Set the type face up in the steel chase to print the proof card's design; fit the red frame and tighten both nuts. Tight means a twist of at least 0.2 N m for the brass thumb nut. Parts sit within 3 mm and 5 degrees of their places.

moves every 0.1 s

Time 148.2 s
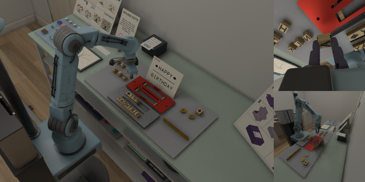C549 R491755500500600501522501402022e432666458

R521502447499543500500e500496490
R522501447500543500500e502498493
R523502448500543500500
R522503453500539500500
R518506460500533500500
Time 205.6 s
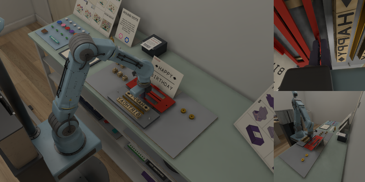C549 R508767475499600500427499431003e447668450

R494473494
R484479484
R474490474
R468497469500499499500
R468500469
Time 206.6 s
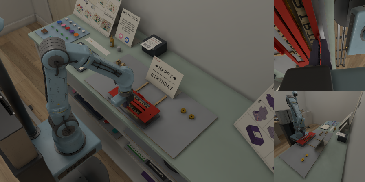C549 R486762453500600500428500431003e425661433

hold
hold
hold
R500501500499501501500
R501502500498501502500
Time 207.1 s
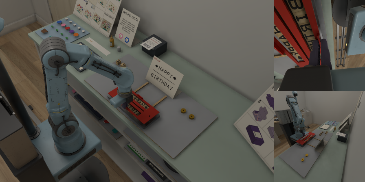C549 R486762453498600498427498431003e425661433

R501502500
R500503500
R499503500
R500502501
R500502500500500500500
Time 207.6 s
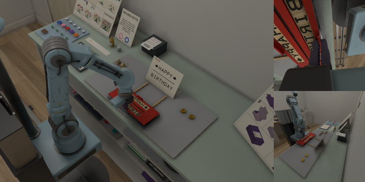C549 R486764453498600498427497431003e427661434

R500503500
R500503500499500501500
R500503500498500502500
hold
hold
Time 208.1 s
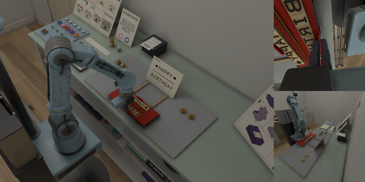C549 R486765453495600496427494432003e429661436

R500500500500500500510
R500500500500500500505
hold
hold
hold
R501497501
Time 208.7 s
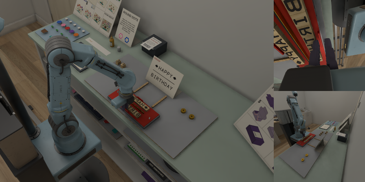C549 R486765453495600496427494432011e429661436

R502492502
R504484501500496500500
R508480500500490500500
R523484500500478499500
R538492501500466499525
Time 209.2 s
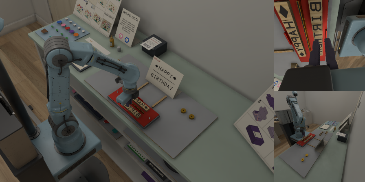C549 R493758454497600495446494416011e428661435

R546499501501460500500
R547502500501458500500
R550504501501457499500
R549505501501458499500
R550505501501457499500e540515501
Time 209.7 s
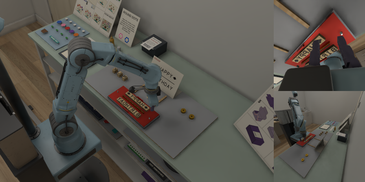C549 R519759454500600497523497403036e447667442

R550504501501456500500
R551504501501455500500
R552505501501454500500
R550505501500456500500
R545506501500460501500
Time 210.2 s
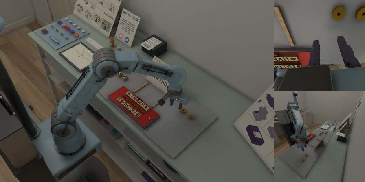C549 R547761455501600499588499452036e470678440

R534508501500469501500
R522512500501480500500
R511510500501489499500
R504506500
hold
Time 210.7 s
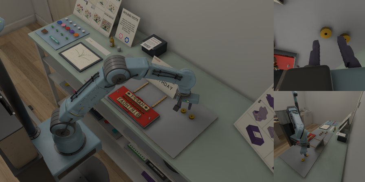C549 R555765455500600500597500477036e480685438

hold
hold
R500507500
R500514500499500501500
R501516500
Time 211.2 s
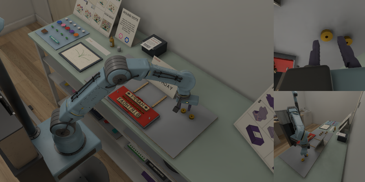C549 R555769455500600500597500477036e481686438

R501513500500500500500
R501509500
R502505500500500500482
hold
hold
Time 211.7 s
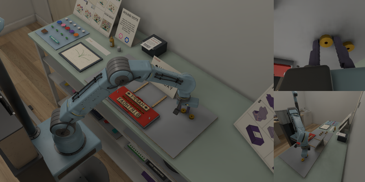C549 R556773455500600500597500477025e483688439

hold
hold
hold
R500498500
R500490500500498500490
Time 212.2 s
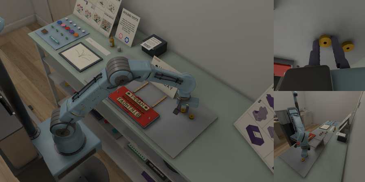C549 R556772455500600500597500478024e483688439

R499479500500493500500
R495469498500481500500
R489466495500469500500
R476474488500462500500
R464487483500459500500
